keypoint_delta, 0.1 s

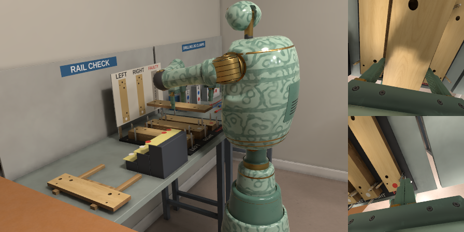R 198 464 1837, -12 98 -13, 67 18 72, 0. L -3 435 1647, 0 100 1, 55 0 84, 91. Base. Camera 623, -2 29 96, 100 6 0

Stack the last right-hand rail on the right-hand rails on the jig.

R499501494493498495500500501 L496508506494501491505501508 B500500500
